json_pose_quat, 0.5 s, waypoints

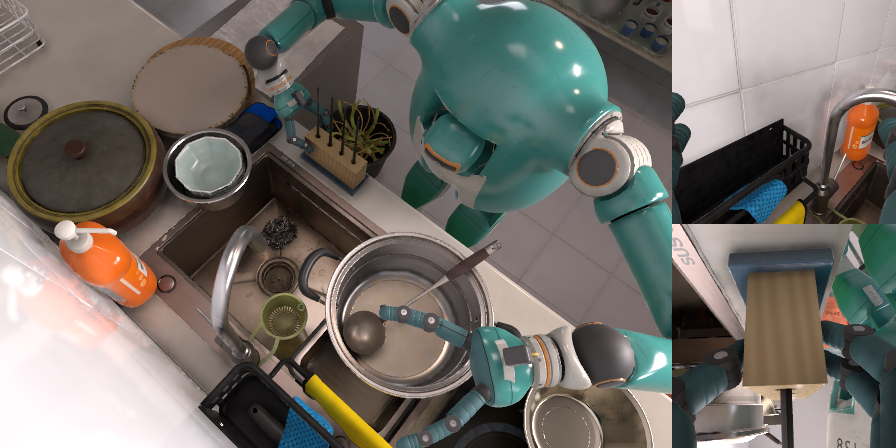R 279 -262 273, -11 67 -73, -99 -16 0, 38, tips 0 -27 145, 12 28 146, -12 28 146. L 577 260 651, 82 -57 -7, -57 -82 -3, 126, tips 0 75 145, 12 -74 147, -12 -74 147. Base. Camera 701 257 1228, -30 -30 -91, -76 64 4
{"right": {"position": [0.279, -0.262, 0.273], "rotation": [0.238, -0.710, 0.601, 0.280], "gripper": 0.038, "thumb": [0.000, -0.027, 0.145], "index": [0.012, 0.028, 0.146], "middle": [-0.012, 0.028, 0.146]}, "left": {"position": [0.577, 0.260, 0.651], "rotation": [0.193, 0.694, -0.231, 0.655], "gripper": 0.126, "thumb": [0.000, 0.075, 0.145], "index": [0.012, -0.074, 0.147], "middle": [-0.012, -0.074, 0.147]}, "base": [0.000, 0.000, 0.000]}

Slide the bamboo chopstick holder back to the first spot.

{"right": {"position": [0.282, -0.283, 0.274], "rotation": [0.238, -0.711, 0.600, 0.279], "gripper": 0.023, "thumb": [0.000, -0.004, 0.136], "index": [0.012, 0.010, 0.141], "middle": [-0.012, 0.010, 0.141]}}
